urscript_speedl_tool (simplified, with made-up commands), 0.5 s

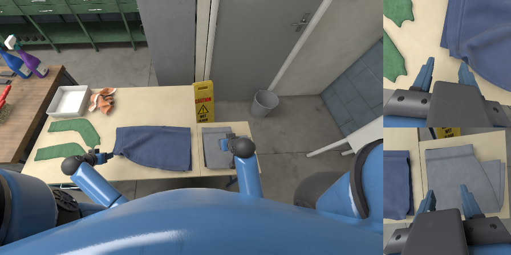R 167 693 302, -7 87 49, 99 0 13, 50. L -454 772 255, -2 88 47, 100 -1 6, 50. Base. Camera 1685, 0 88 48, 100 0 0

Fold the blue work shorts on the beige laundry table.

right: speedl(in_tool([0.000, 0.000, 0.000, 0.00, 0.00, 0.00]), a=5)
right: rq_move(119)
left: speedl(in_tool([0.061, 0.004, 0.064, -0.07, -0.29, -0.01]), a=5)
left: rq_move(113)
set_base([0.000, 0.000, 0.000])
